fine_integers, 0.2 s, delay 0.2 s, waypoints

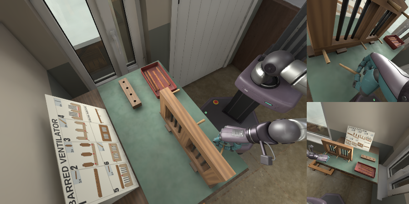R 505 50 32, 16 6 -99, 34 -94 0, 0, tips 18 34 107, 19 54 108, 7 44 66, -10 40 59, -21 40 54. Base. Camera 812 0 707, -33 -42 -85, -72 69 -6
50495,5012,3160,-30556,-5323,-2643,0,1776,3448,10651,1884,5406,10761,679,4365,6567,-966,4017,5884,-2146,4019,5351,0,0,0

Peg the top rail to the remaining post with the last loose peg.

50898,6065,5804,-31522,-3754,-2773,78,1823,3792,10519,1938,5009,10547,677,4443,6487,-1066,4269,5699,-2131,4077,5239,33,-17,1
